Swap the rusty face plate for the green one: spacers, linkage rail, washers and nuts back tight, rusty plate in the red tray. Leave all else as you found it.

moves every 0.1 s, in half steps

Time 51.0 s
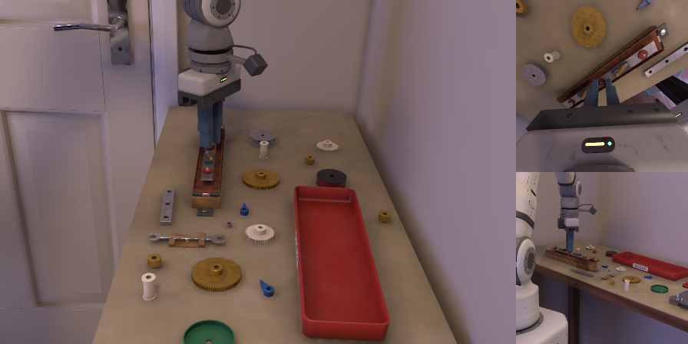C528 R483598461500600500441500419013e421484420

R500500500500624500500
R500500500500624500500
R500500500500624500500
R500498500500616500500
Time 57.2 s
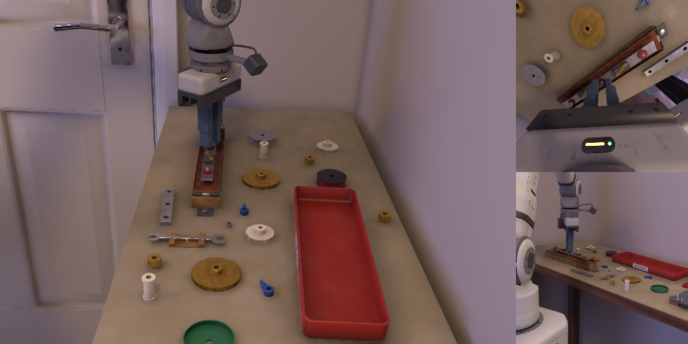C528 R483598461500600500440500420013e421484420

R500500500500624500500
R500500500500624500500
R500500500500622500500
R500500500500614500500
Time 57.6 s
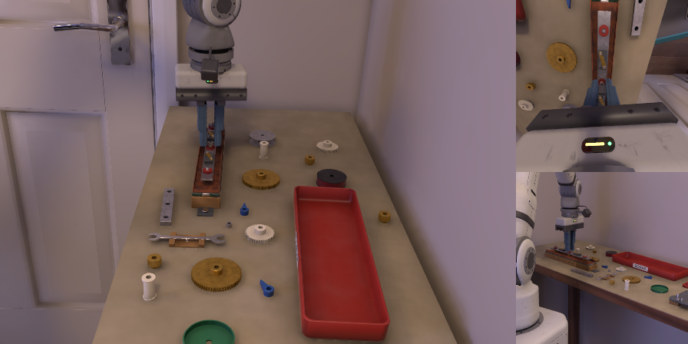C528 R483598461500600500400500495013e421484420

R500500500500574500500
R500500500500530500500
hold
hold
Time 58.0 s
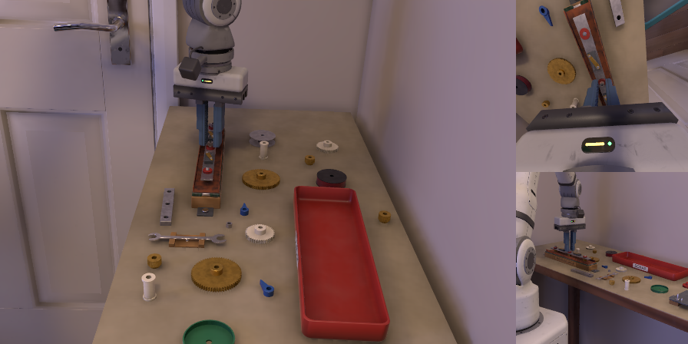C528 R483598461500600500402500518013e421484421

R500498500500494500487
R500498500500484500500
R500498500500462500500
R500500500500438500500
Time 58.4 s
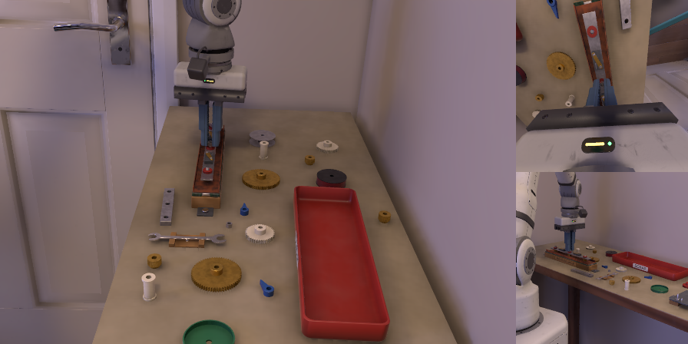C528 R483598461500600500400500499007e421484420

R500500500501410498500
R500500500501388498500
R500498500500378500500
R498498499500376500500
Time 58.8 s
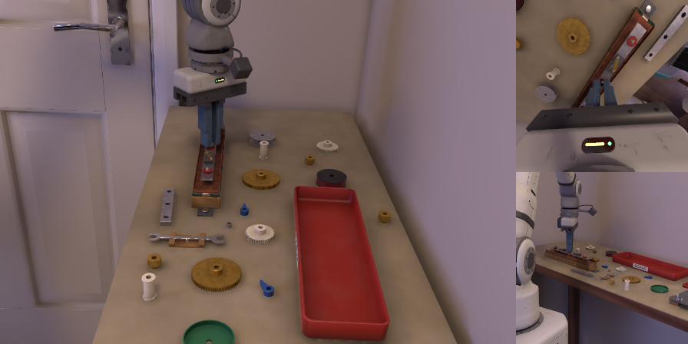C528 R483598461500600500431500427007e421484420

R498498499500376500500
R498498499500376500500
R498498499500376500500
R498498499498376499500
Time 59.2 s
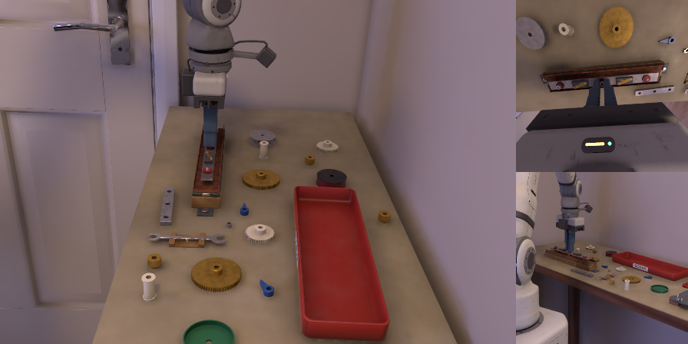C528 R483598461500600500502501400007e421484420

R498498499498376499500
R498498499500376500500
R500498500500376500500
R500498500500376500500
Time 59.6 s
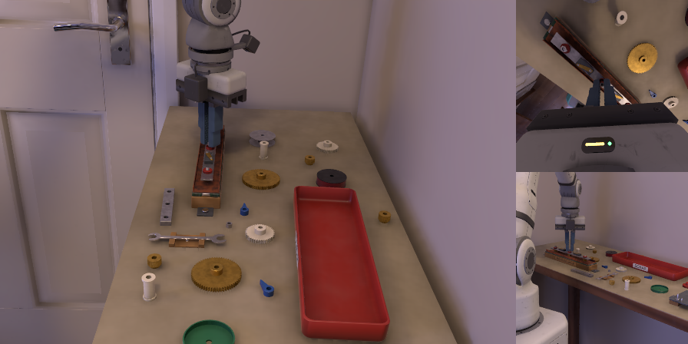C528 R483598461500600500580500439007e421484420

R500498500500376500500
R500496500500376500500
R500496500500376500500
R500496500501376498500
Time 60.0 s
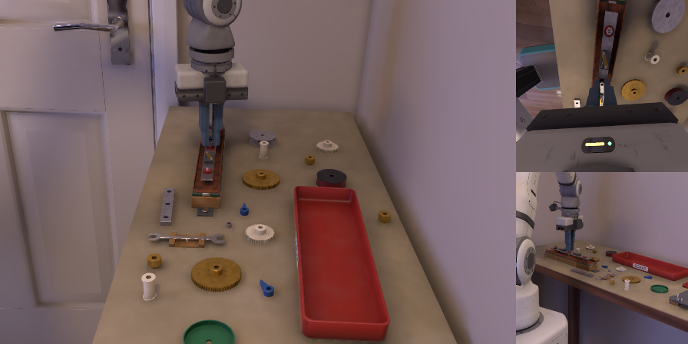C528 R483598461499600500594501535007e421484420

R500496500501376498500
R500496500501378498500
R498496499500378500500
R498496499500376500500
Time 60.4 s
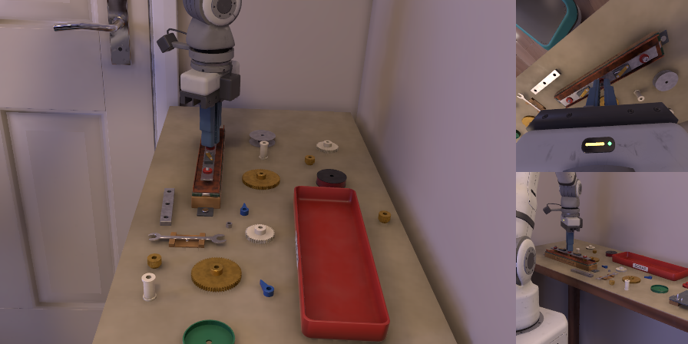C528 R483598461500600500542500591007e421484420

R498496499501376498500
R498496499501384498500
R498496499500426500500
R498496499500470500500
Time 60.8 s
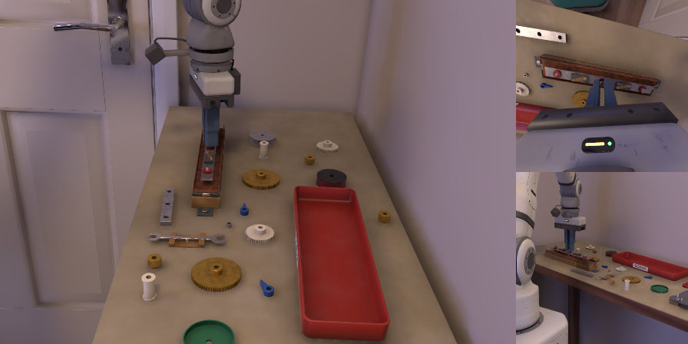C528 R483598461500600500467500594007e421484420

hold
hold
R498498499500500500500
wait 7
R500498500500500500510
R498498499500506500506
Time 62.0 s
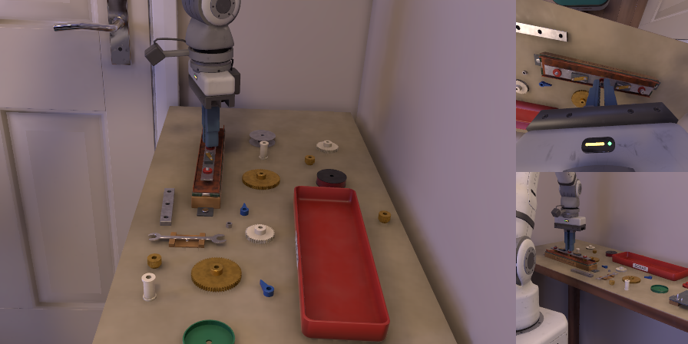C528 R483598461500600500465500594007e421484420

R498496499500516500500
R500496500499538502500
R500498500499564502500
R500500500500592500500
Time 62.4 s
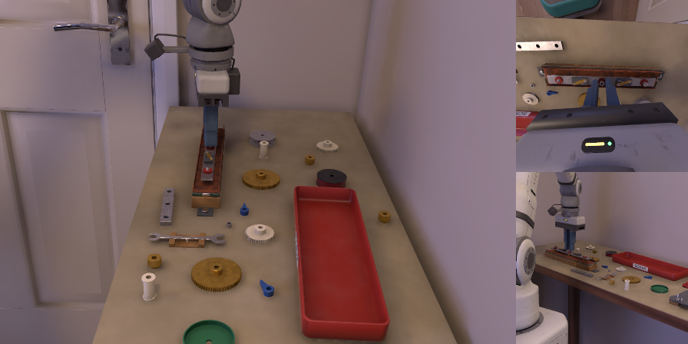C528 R483597461500600500484500599013e421484420

R498500499500610500500
R500500500500620500500
R500502500500624500500
R500500500500624500500
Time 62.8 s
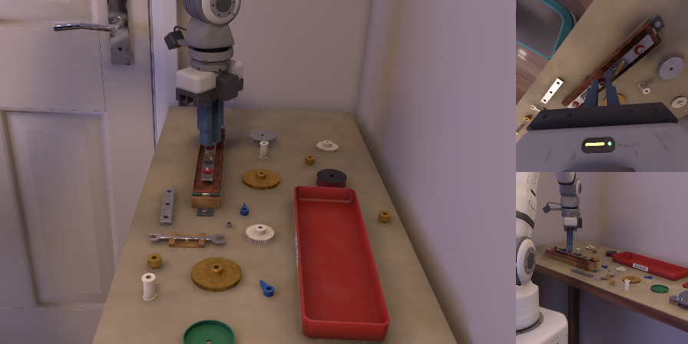C528 R483598461500600500568500573013e421484420

R500500500500624500500
R500500500500624500500
R500500500501624503500
R500500500502624501500
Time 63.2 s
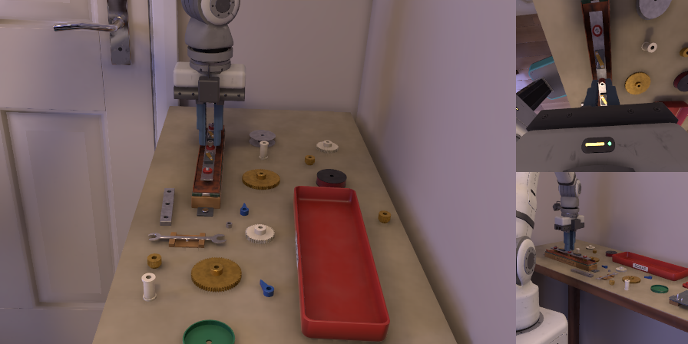C528 R483598461500600500600500492013e421484420

R500500500500624500500
R500500500499624502500
R500498500499624502500
R500500500500624500500
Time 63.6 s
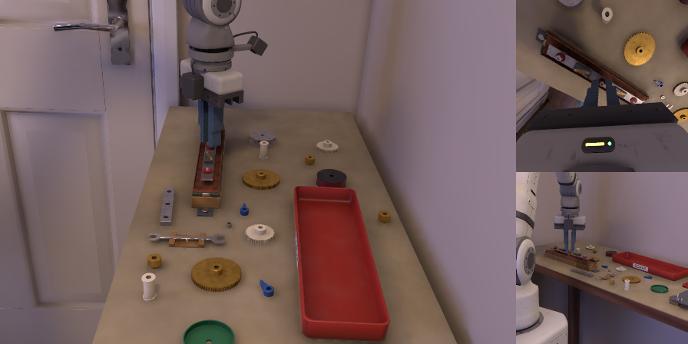C528 R483598461500600500556500417013e421484420

R498500499500624500500
R498500499500624500500
R500500500500624500500
R500500500500624500500
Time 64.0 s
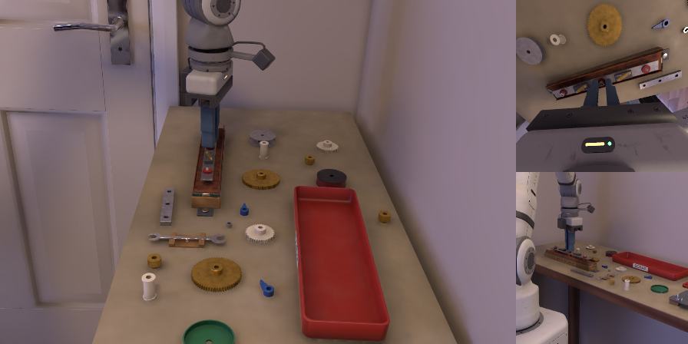C528 R483598461500600500481500402013e421484420

R500500500500624500500
R500500500500624500500
R500500500500622500500
R500500500500622500500
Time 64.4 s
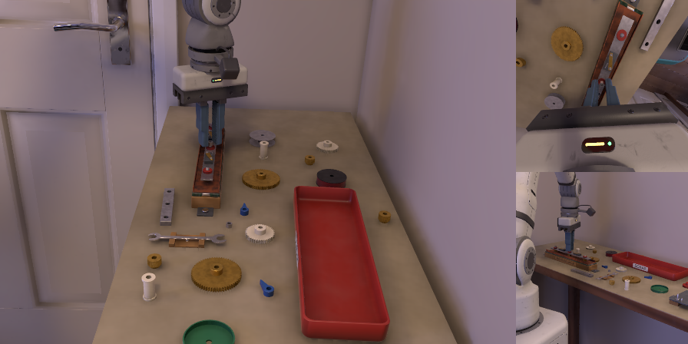C528 R483598461500600500407500463013e421484420

R500500500500616500500
R500500500500576500500
hold
hold
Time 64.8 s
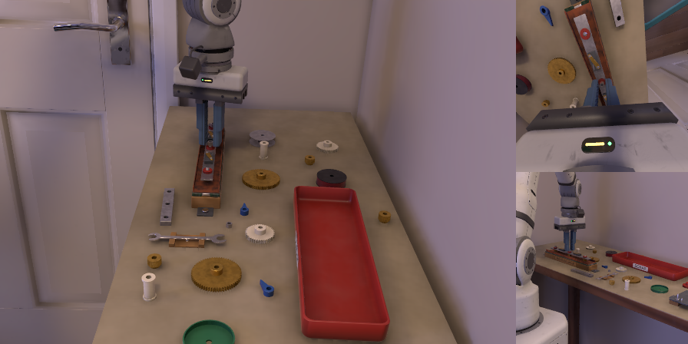C528 R483598461500600500402500518013e421484420

hold
R500500500500500500487
hold
hold
hold
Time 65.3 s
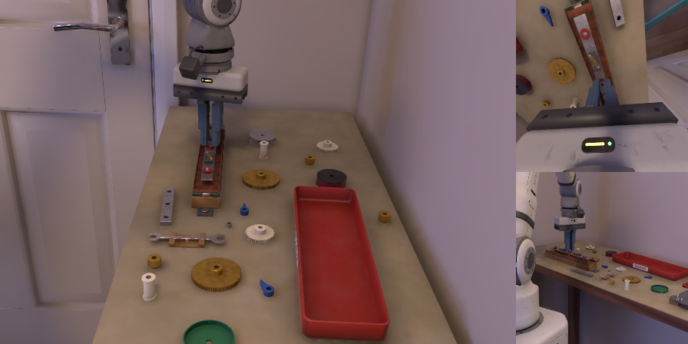C528 R483598461500600500402500518008e421484420

hold
hold
R500498500501474498500
R500498500501428498500
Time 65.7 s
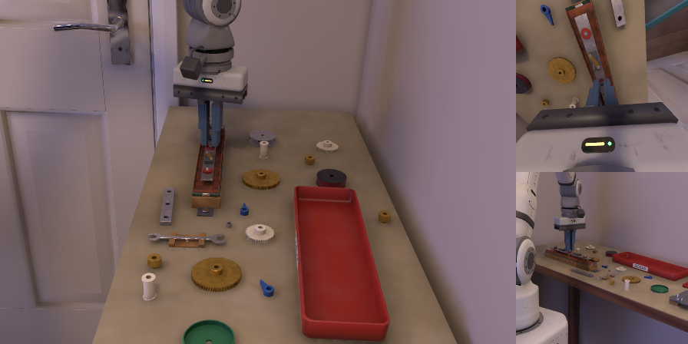C528 R483598461500600500401500511007e421484420

R500498500500392500500
R500498500500380500500
R498498499500380500500
R498498499500380500500
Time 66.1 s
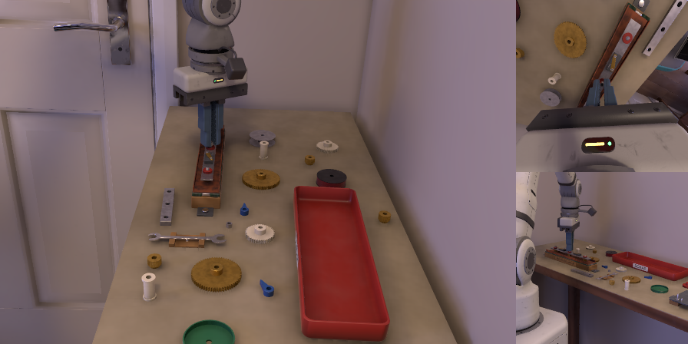C528 R483598461500600500424500436007e421484420

R498498499500380500500
R498498499500380500500
R498498499500380500500
R498498499500378500500
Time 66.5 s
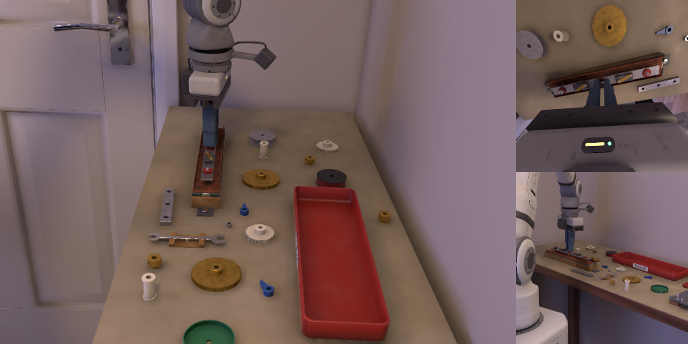C528 R483598461500600500500500400007e421484420

R498498499500378500500
R498498499500380500500
R498498499498380499500
R498496499499380497500
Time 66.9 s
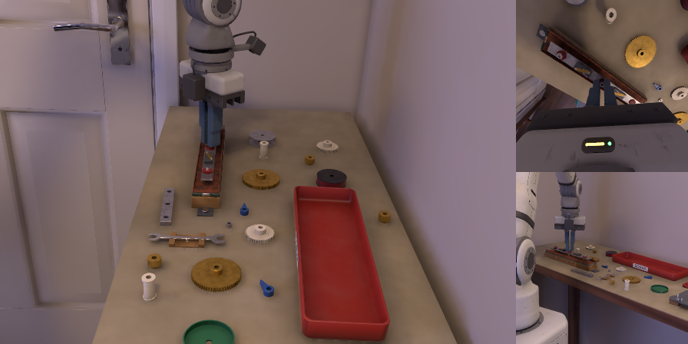C528 R483598461500600500577500436007e421484420

R498496499500378500500
R498496499500378500500
R498496499500380500500
R498496499500380500500
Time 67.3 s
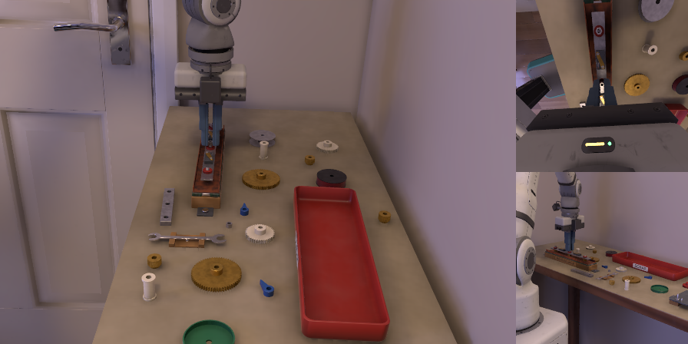C528 R483598461500600500598500518007e421484420

R498496499500380500500
R498496499501380498500
R498496499501380498500
R500498500498378499500
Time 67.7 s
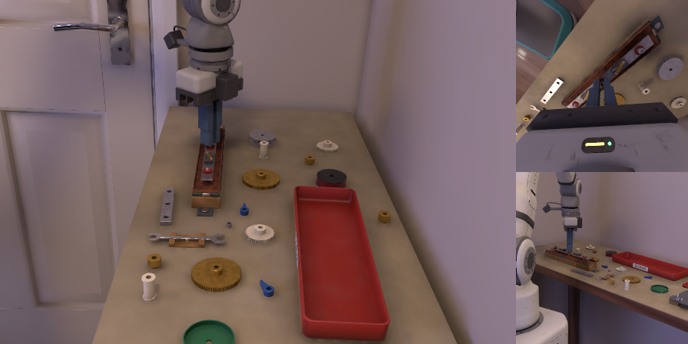C528 R483597461500600501550499586007e421484420

R500500500498378499500
R500500500500380500500
R500498500500406500500
R500498500500452500500
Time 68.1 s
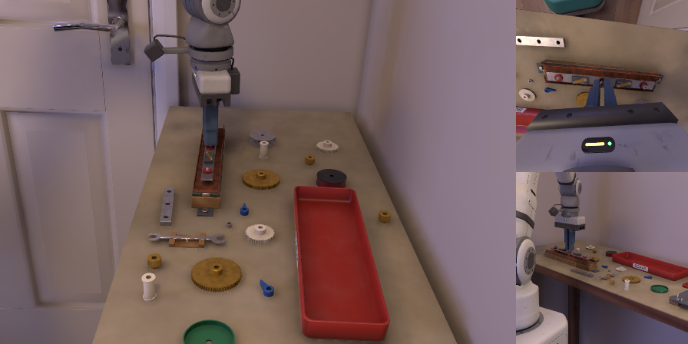C528 R483597461500600500478500597007e421484420

hold
hold
hold
R500492500500508500500
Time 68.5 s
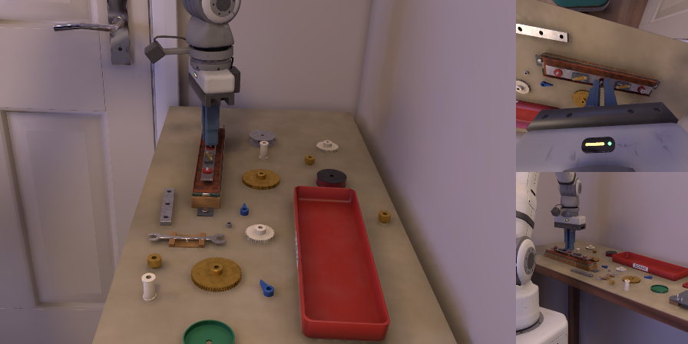C528 R483597461500600500466500594007e421484420

R500482500500522500500
R494480501500546500500
R486484503500568500500
R477492507500588500500
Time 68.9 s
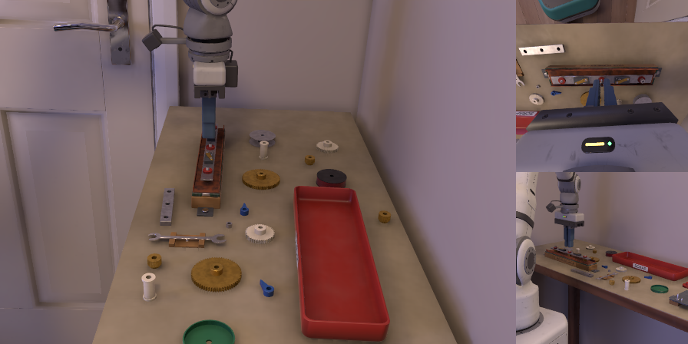C528 R482594461500600500496500600007e418482419

R469496508500598500500
R465498511500602500500
R463500510502604501500
R467504507502606501500
